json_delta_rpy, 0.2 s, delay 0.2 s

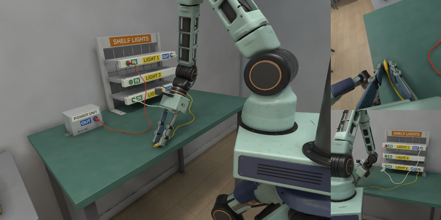R 386 -21 825, 26 51 -82, 89 -45 0, 22. Base. Camera 61 579 1193, 41 -84 -34, -91 -40 -9

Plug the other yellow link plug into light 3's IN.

{"arm": {"position": {"x": 0.3, "y": 0.1, "z": -1.0}, "rotation": {"roll": 0.2, "pitch": -0.1, "yaw": 0.1}, "grip": 0.09}}
